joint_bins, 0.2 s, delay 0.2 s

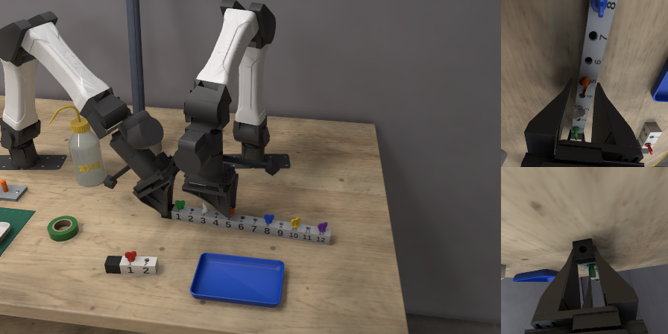R joints 58 21 109 13 80 -14, 278 94 20, 15 59 -79, -97 25 0, 25. L joints 23 -1 123 58 90 -85, 311 243 45, 1 0 -100, 95 -30 1, 32. Camera 1117 256 710, -82 3 -57, 3 100 1

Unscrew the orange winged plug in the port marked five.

128 128 128 128 128 128 49 128 129 127 128 128 134 10
